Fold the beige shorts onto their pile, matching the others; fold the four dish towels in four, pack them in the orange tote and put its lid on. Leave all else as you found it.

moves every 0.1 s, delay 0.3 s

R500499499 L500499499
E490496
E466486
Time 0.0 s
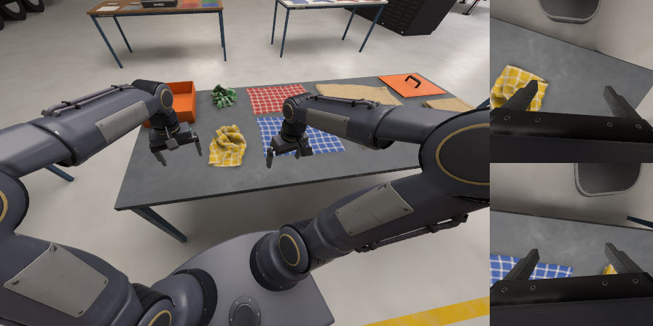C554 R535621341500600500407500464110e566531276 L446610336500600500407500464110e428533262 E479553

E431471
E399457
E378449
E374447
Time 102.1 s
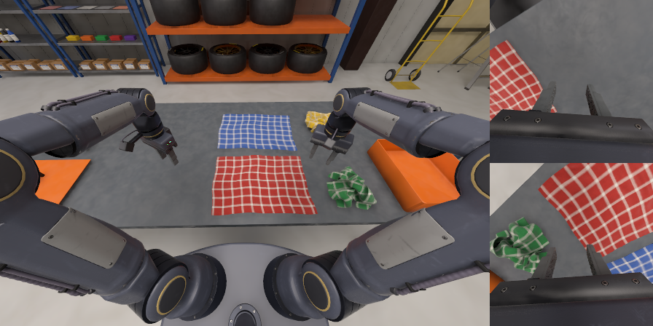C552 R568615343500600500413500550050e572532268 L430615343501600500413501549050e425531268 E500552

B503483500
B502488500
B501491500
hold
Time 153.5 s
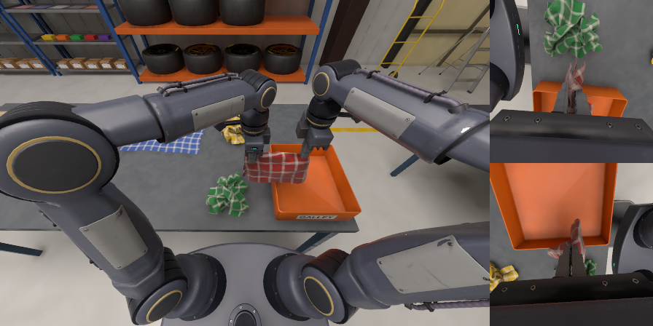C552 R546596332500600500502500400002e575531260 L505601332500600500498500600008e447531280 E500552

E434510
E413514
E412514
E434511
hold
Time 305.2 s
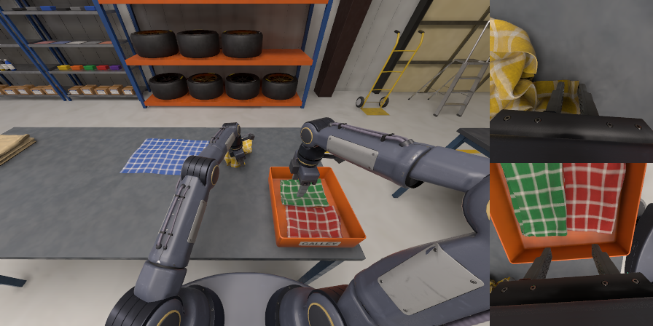C545 R546617337499600500499500400066e575535267 L496659407520598506529500404018e467588328 E500545

L500501498500500500495
hold
hold
L499501498
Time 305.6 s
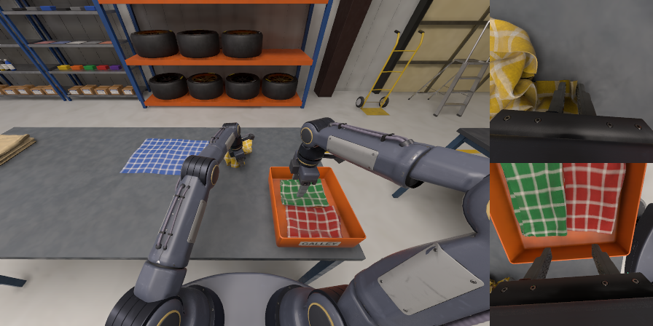C545 R546617337499600500499500400066e575535267 L496659407520598507529501404014e467588328 E500545

L499501498499500500493
L499501498499500500493
hold
hold
hold
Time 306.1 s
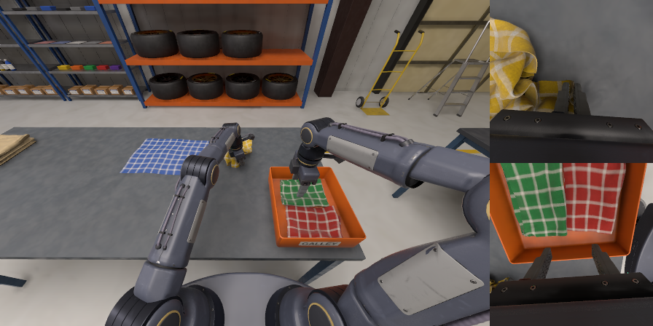C545 R546617337499600500499500400066e575535267 L496659407520598507528501404005e467587328 E500545

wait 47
L499496497
L498491495
L498486494500500500495
L497484493
L497483493
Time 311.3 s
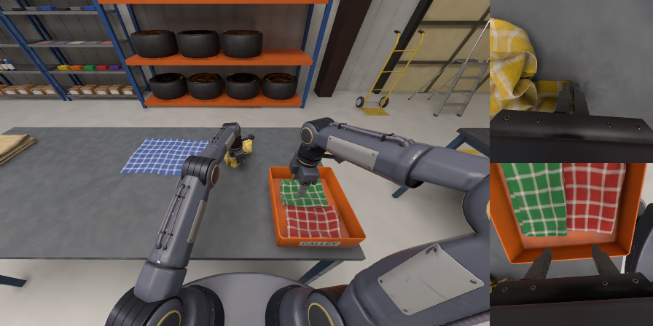C545 R546617337499600500499500400066e575535267 L496659407520598506529500404003e467587328 E500545

L496482492500501500500
L495481490500507501500
L494479488501514503500
L493478486501517504500
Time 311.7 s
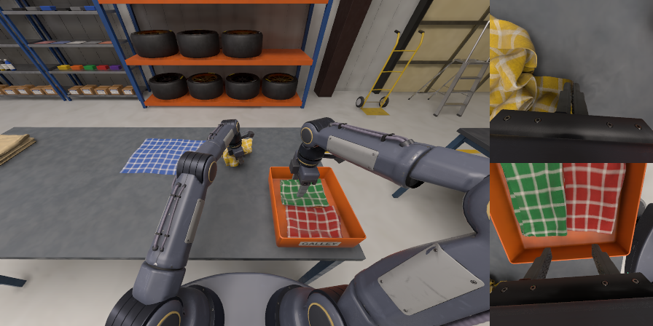C545 R546617337499600500499500400066e575535267 L495653405520598506529500404003e466581326 E500545

L492475485500518504500
L490473483500518504500
L488473482500518504500
L488472480501518505500
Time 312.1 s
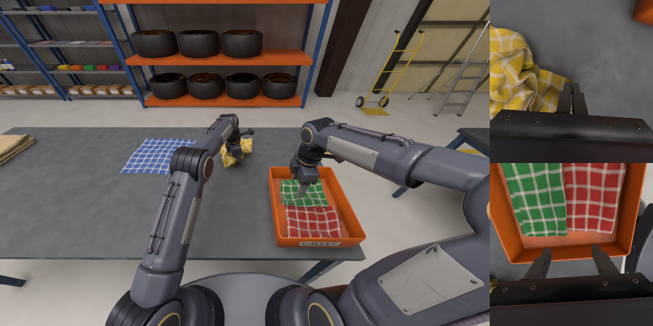C545 R546617337499600500499500400066e575535267 L493645401517598504513502401003e465574323 E500545

L488471479501518505500
L488471480500517504500
L486471480500518504500
L487472480500518504500
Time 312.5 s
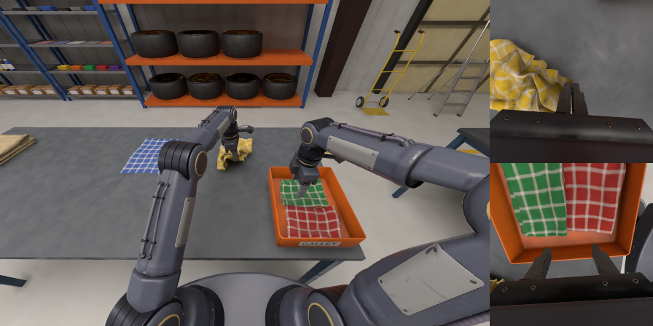C545 R546617337499600500499500400066e575535267 L488634394512599501487503401003e462565317 E500545

L488472480500518504500
L488474481501517504500
L489475482501517505500
L489476484502518504500e497485483
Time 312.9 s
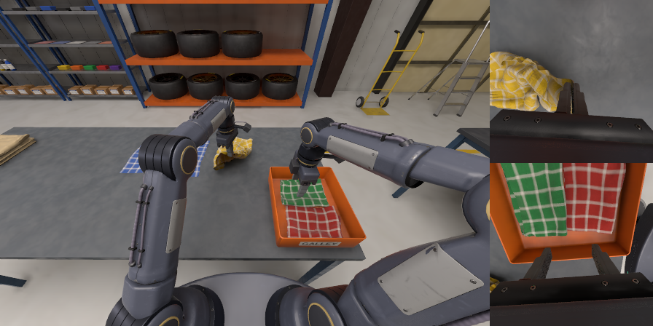C545 R546617337499600500499500400066e575535267 L483622386506600500462502408003e459556310 E500545

L491477485502518503500
L490478485503518502500
L491478485503518503500
L491479485503518503500
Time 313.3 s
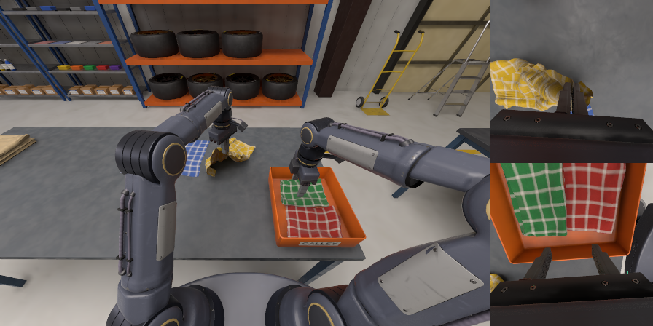C545 R546617337499600500499500400066e575535267 L479612379500600501440501420003e457549303 E500545

L492479485503518502500
L491479485503518502500
L491479485503518503500
L492480485503518503500
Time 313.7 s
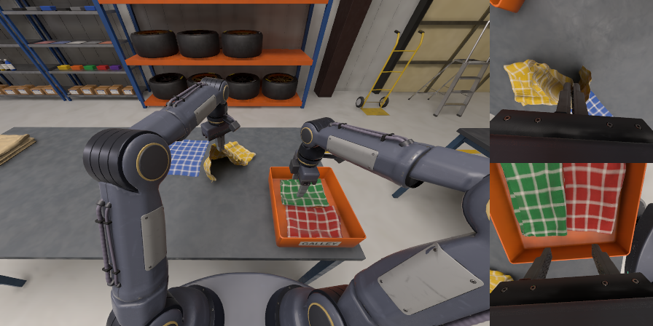C545 R546617337499600500499500400066e575535267 L475603373497600506421501438003e453543295 E500545

L492480486503518502500
L492481487503518502500
L492481486503518502500
L493481486503517503500
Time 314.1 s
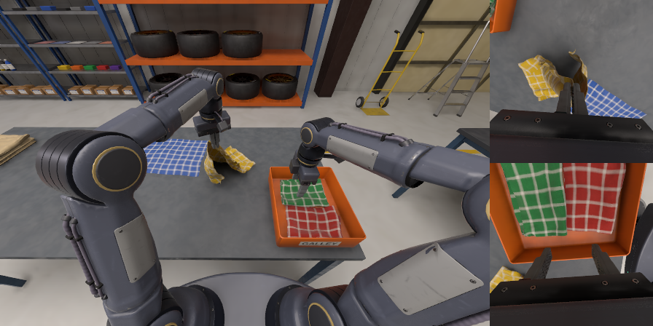C545 R546617337499600500499500400066e575535267 L472595367496599511408500461003e447538287 E500545

L493481487503517503500
R500499499 L493480488503518503500
L493481488503518502500
L494481488503518502500
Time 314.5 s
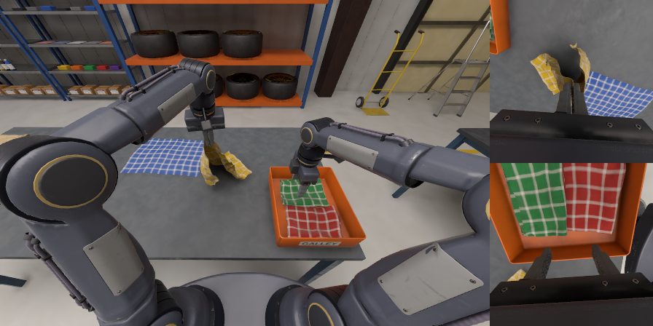C545 R546617337499600500499500400066e575535268 L468587362496599517401498485003e442535280 E500545

L494481489503518502500
L495481490503518502500
L495482490503518503500
L495481490503517505500
